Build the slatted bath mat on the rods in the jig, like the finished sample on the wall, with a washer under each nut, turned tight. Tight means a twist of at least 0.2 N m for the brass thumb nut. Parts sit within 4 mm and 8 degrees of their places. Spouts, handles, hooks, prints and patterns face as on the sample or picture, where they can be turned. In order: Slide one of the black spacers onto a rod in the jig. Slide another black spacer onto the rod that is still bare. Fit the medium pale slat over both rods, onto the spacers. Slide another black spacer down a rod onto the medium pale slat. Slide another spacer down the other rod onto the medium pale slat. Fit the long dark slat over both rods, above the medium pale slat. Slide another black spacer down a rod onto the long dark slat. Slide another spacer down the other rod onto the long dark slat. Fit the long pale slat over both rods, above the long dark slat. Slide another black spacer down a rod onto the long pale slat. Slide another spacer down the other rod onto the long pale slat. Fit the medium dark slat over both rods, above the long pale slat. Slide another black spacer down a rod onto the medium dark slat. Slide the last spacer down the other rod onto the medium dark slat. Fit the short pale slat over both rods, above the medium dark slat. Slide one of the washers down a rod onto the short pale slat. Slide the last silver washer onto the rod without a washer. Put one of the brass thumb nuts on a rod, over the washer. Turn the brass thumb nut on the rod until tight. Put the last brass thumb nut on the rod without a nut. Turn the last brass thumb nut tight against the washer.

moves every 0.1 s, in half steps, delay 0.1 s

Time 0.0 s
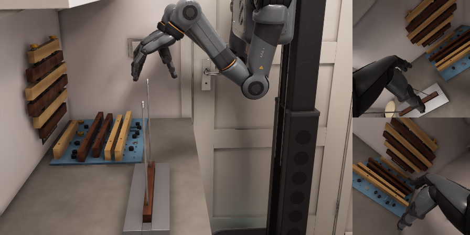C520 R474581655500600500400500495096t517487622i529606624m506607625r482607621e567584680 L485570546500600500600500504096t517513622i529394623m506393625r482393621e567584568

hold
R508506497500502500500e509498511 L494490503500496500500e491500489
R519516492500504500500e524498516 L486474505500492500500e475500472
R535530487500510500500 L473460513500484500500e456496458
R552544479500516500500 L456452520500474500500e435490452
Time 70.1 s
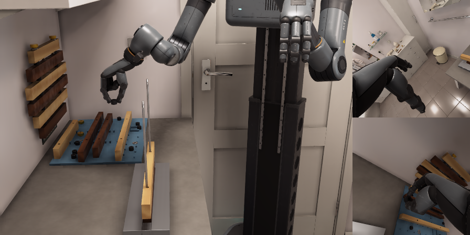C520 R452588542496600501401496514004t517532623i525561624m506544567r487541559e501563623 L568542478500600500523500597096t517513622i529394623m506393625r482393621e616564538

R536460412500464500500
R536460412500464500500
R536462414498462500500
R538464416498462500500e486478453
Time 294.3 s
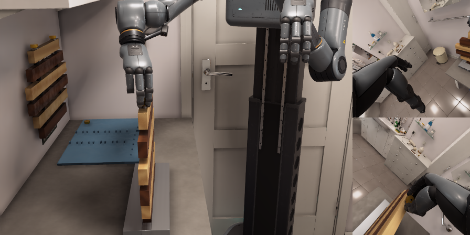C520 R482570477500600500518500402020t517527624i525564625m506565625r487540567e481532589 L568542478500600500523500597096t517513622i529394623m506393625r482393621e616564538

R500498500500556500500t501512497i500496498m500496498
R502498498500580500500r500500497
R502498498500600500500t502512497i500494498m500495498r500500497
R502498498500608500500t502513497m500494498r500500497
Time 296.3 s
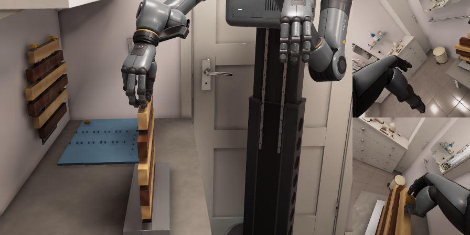C520 R482570477499600501476500403028t516524624i525569625m506570624r487540562e485537588 L568542478500600500523500597096t517513622i529394623m506393625r482393621e616564538

R500498498500432498500m500495500
R500498498500462498500t500505500i500495500m500495500
Rt500502500i500499500m500499500
Rt500508498i500498499m500498499r500500498
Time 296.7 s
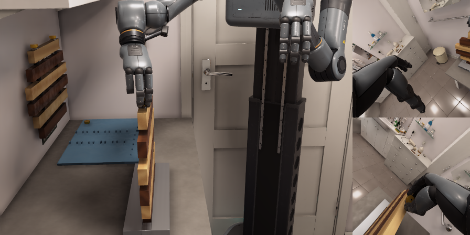C520 R482570477500600500518500402020t517528624i525563625m506565625r487540567e481532589 L568542478500600500523500597096t517513622i529394623m506393625r482393621e616564538

R500498500500506500500t501513496i500496498m500496498r500500497
R500498500500530500500t501514496
R500498498500556500500t501514496i500494499m500493498r500500497
R502498498500582500500r500500497
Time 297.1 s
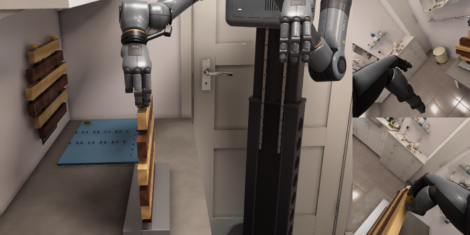C520 R482570477500600500503500400018t517530624i525563624m506565625r487540564e481533589 L568542478500600500523500597096t517513622i529394623m506393625r482393621e616564538

R504500498500600500500r500500497
R504500498500608500500m500493497r500500497
R502500500500608500500
R502500500502608502500r500501497
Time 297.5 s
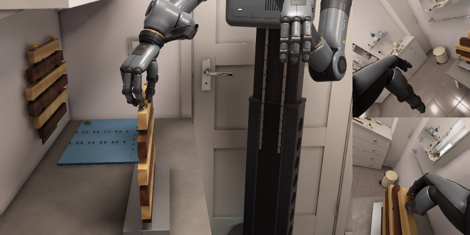C520 R482570476501600499434500425018t517530624i525563625m506565625r487540560e488538586 L568542478500600500523500597096t517513622i529394623m506393625r482393621e616564538

R502500500502606502500e567474424
R502500502502592502500
R502500504502570502500r500501499
R502500504502538500500
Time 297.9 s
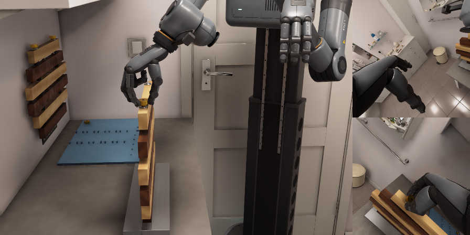C520 R482569476500600499401500488018t517530624i525563625m506565624r487541558e502535571 L568542478500600500523500597096t517513622i529394623m506393625r482393621e616564538

R502500504502512500500
R500500504
hold
hold
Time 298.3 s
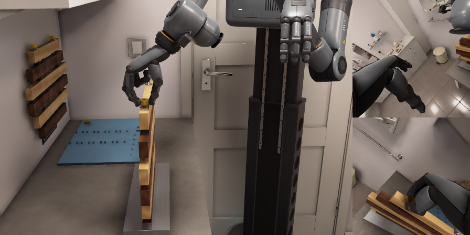C520 R482569476500600500400500499018t517530624i525563625m506565624r487542557e506532567 L568542478500600500523500597096t517513622i529394623m506393625r482393621e616564538

hold
R500502502t500509498i500496499m500496499
R500502502500494500500t500502500i500499500m500499500
R500502502500470500500t500499500i500501500m500501500
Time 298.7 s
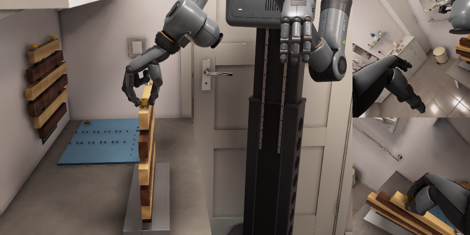C520 R482569476499600500400499498018t517529624i525563625m506565625r487542557e506532567 L568542478500600500523500597096t517513622i529394623m506393625r482393621e616564538

R498502502500444500500t500499500i500502500m500502500
R496502502500420498500t500498500i500502500m500502500
R498500502500402498500t500498500i500502500m500503500e428522571
R498498502498392500500t500495500i500505500m500504500r500499502
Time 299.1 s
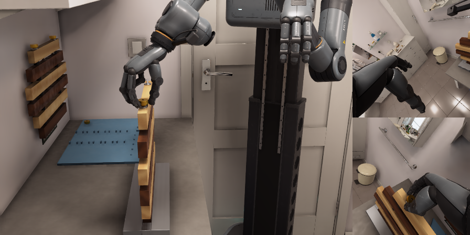C520 R482570476500600500412500452023t517527624i525566625m506567625r487542557e498537576 L568542478500600500523500597096t517513622i529394623m506393625r482393621e616564538

R500498502498390500500m500502500r500499505
R500498500500392500500t500498500r500499505
R500496500500396498500t500506500i500495500m500497500r500499507
R500496498498410498500t500507500m500495500
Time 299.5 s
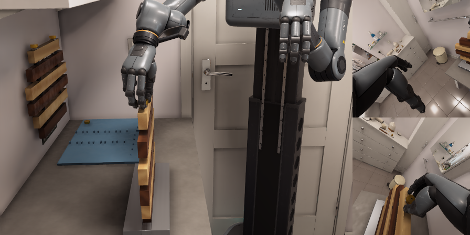C520 R482570477499600501476501403030t517523624i526570625m506570625r487541562e485537588 L568542478500600500523500597096t517513622i529394623m506393625r482393621e616564538

R500496498498430498500t500507500i499494500m500495500
R500498500498462498500t500501500i499494500m500494500
Ri499494500m500494500r500500501
Ri499493499m500500499
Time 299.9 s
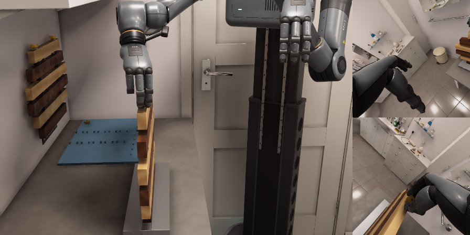C520 R482570477500600499518499402019t517527624i525563625m506564625r487540566e481532589 L568542478500600500523500597096t517513622i529394623m506393625r482393621e616564538

R500500498502506500500t500508498i500497499m500498499
R500500500502528500500t500514496i500496498m500496498r500500497
R500498500500556500500
R500498500500582500500t501514496i500496498m500495498r500500497
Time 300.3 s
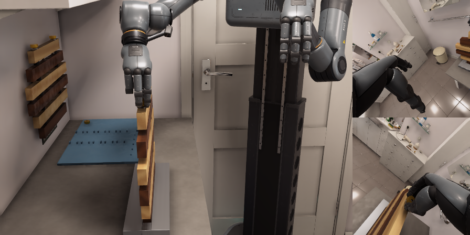C520 R482570477500600500503500400017t516528624i525561625m506564625r487540565e481533589 L568542478500600500523500597096t517513622i529394623m506393625r482393621e616564538

R502500498500598500500i500495498m500493497r500500497
R502500498500606500500t502514497i499493498m500492497r500500497e543514464
R502498500500610500500t503514496r500500497
R502500502502610500500r500500497
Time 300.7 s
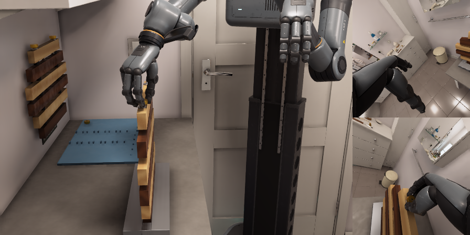C520 R482570476501600500434500425017t516529624i525561625m506565625r487540561e488538586 L568542478500600500523500597096t517513622i529394623m506393625r482393621e616564538

R502500502502606502500
R500500502502590502500t501514496m500492497r500501497
R502500504502568500500t501510497i500494498m500494498r500501499
R502500504502538500500t500504499i500498499m500498499r500500501
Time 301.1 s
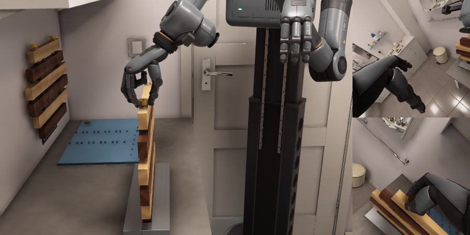C520 R482570475500600499401500488017t518530624i525562625m506564625r487541558e502535571 L568542478500600500523500597096t517513622i529394623m506393625r482393621e616564538

R500500504502506500500t500499500i500501500m500501500
R498500504500472500500i500502500m500502500e472514523
R498500504500444500500t500499500i500502500m500502500
R498500502500418500500t500498500i500502500m500503500
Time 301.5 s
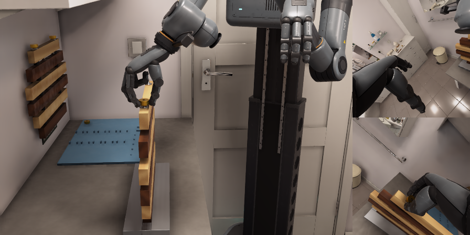C520 R482570476500600500401500484021t518528624i525564625m506566625r487541559e504533569 L568542478500600500523500597096t517513622i529394623m506393625r482393621e616564538

R498498502500400500500t500494500i501506500m500505500r500500501
R500498502500394500500t499495500i501506500m500504500r500499504e430512571
R500498500498392498500t499497500i500504500m500501500r500500505
R500498500498390498500t499500500r500500505
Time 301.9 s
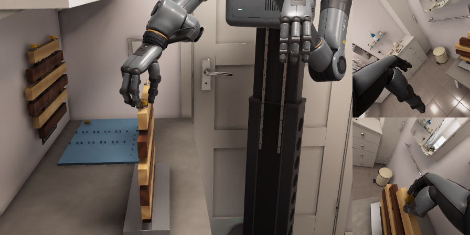C520 R482570477499600501439500421031t517523624i526570625m506571625r487540562e490538583 L568542478500600500523500597096t517513622i529394623m506393625r482393621e616564538

R500498500498394500500t500505500i500496500m500497500r500500504
R500498500498410500500t500507500i499494500m500495500
R500496498498432498500i499494500m500495500
R500496498500462498500t500505500i499493500m500495500
